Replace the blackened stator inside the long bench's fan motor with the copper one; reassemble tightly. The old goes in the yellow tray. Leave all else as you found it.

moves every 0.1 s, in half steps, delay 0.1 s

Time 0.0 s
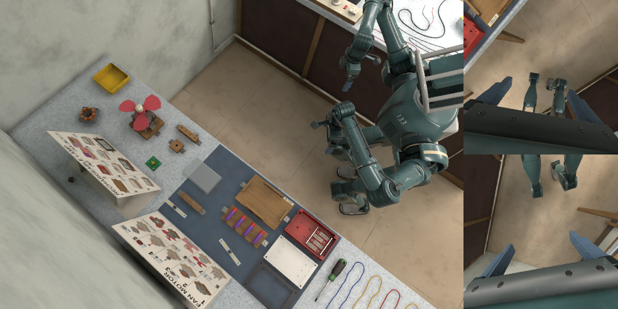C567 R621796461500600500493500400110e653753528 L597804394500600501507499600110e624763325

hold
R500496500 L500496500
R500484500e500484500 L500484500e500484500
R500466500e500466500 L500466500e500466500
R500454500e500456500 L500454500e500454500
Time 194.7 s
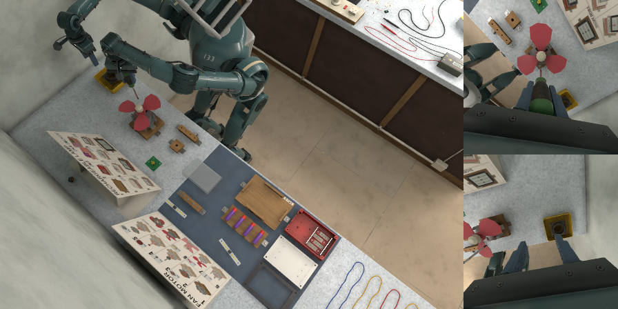C567 R351790481500600500424500565056e377749550 L397787451500600500400500494029e462730413

L504534499500452500500
L504530499500460500500
L502524501500474500500e503496503
L500520500500486500500
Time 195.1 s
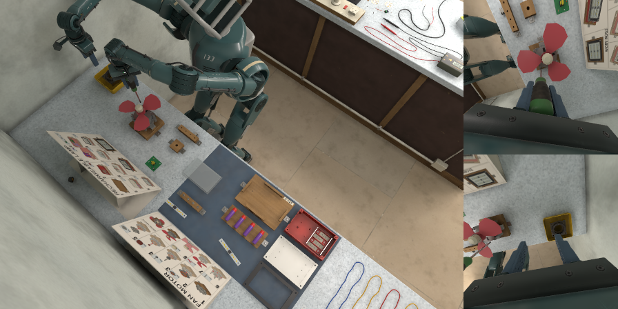C567 R351790481500600500424500565056e377749550 L398794451500600500406500465029e462731413

L500518500
L500520500
L500520500
L500518500
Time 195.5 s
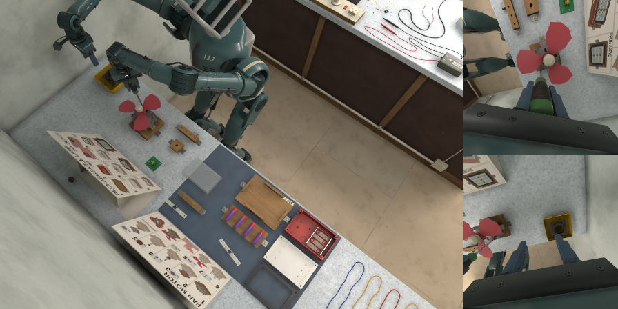C567 R351790481500600500424500565056e377749550 L398798451500600500407500463029e461732413

L501512502
hold
hold
hold
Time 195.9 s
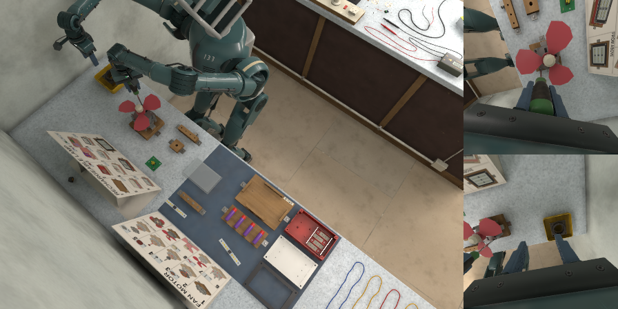C567 R351790481500600500424500565056e377749550 L398799451500600500407500463029e461732412

L499504498500546500500
L499504498500594500500e494522483
L498504499502612499500
L498502499502614499500e492526484
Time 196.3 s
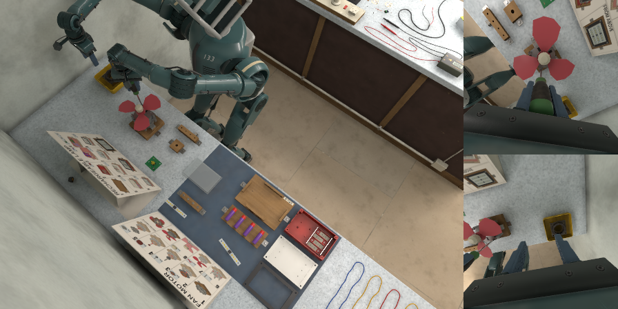C567 R351790481500600500424500565056e377749550 L398799451500600500401500515029e460736410

L498502501500614500500
L498502501500614500500
L498502501500614500500e493522489
L498502499502614499500
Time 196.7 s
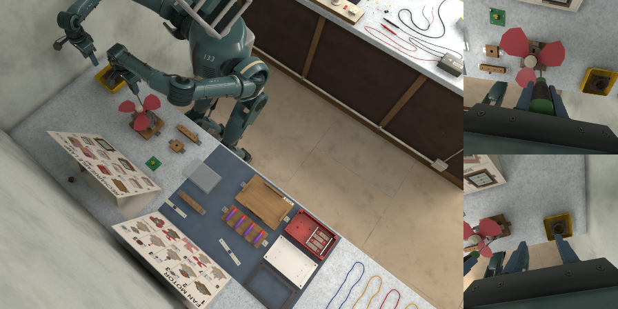C567 R351790481500600500424500565056e377749550 L398799451500600500445500583029e458741407

L500502500502614499500
L500502500500612500500e496520493
L498502501500612500500
L498502501500612500500e495518495
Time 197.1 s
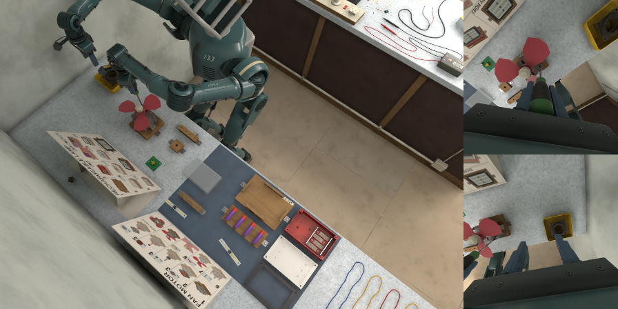C567 R351790481500600500424500565056e377749550 L398799451500600500524500597029e457746406

L500502500500612500500
L500502500500614500500
L500502500500614500500e497516495
L500502500502612499500
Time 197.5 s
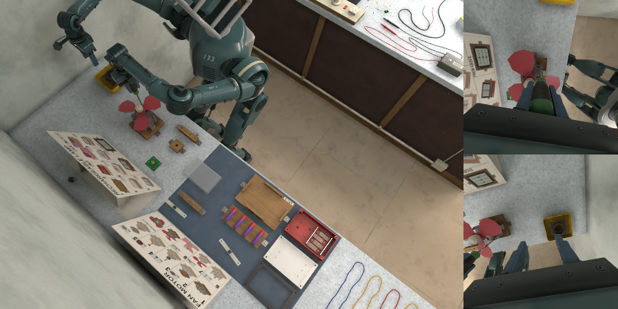C567 R351790481500600500424500565056e377749550 L398799452500600500588500547029e456749405

L500502500500612500500
L500502500500612500500e499514496
L500502500500612500500
L500502500502614499500
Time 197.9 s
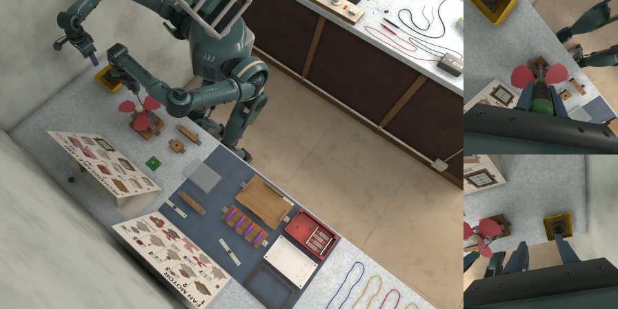C567 R351790481500600500424500565056e377749550 L398799452500600500595500468029e455753404

L500502500500614500500e499512496
L502502499501612502500
L500502500502612499500
L499502498502606499500e498510499
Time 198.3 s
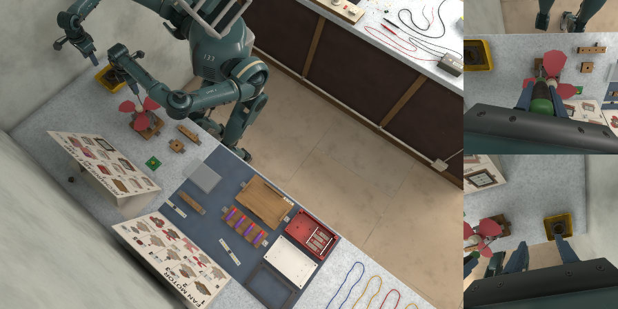C567 R351790481500600500424500565056e377749550 L398799452500600500540500408029e454756403

L500502500500568500500
L500502500
L500502500500504500500
hold
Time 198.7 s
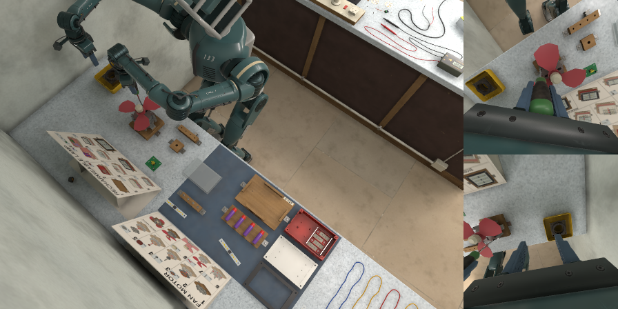C567 R351790481500600500424500565056e377749550 L398799452500600500511500401029e454756403

hold
hold
L500498500500484500500
L500494500500462500500
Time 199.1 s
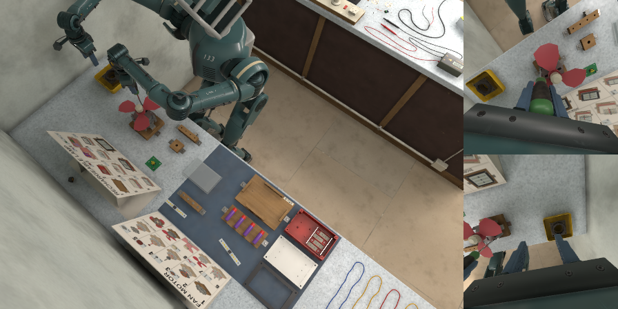C567 R351790481500600500424500565056e377749550 L398799452500600500515500401029e454756403

L500494500500426500500
L498496501501396502500e504482501
L498500501498382501500
L501500502500378500500
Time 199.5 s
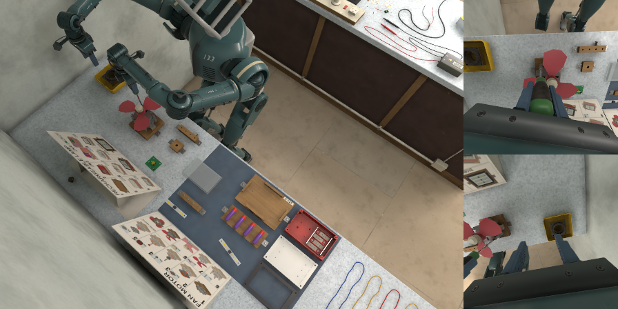C567 R351790481500600500424500565056e377749550 L398798452500600500573500432029e455753404

L501500502500378500500e503484503
L498498499500378500500
L498498499498378501500
L500500500500378500500e505482503
